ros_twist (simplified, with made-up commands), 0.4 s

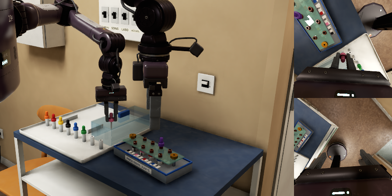R 506 -199 355, 0 0 -100, 0 -100 0, 110. L 388 304 144, 0 0 -100, -99 -16 0, 20. Base. Camera 452 -897 620, 6 95 -31, 100 -5 2

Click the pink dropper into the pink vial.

right_twist: {linear: {x: -0.001, y: -0.001, z: 0.000}, angular: {x: 0.00, y: 0.00, z: 0.00}}
right_gripper: {position: 0.110}
left_twist: {linear: {x: 0.181, y: -0.123, z: 0.007}, angular: {x: 0.00, y: 0.00, z: 0.70}}
left_gripper: {position: 0.000}
cmd_vel: {linear: {x: 0.000, y: 0.000}, angular: {z: 0.000}}
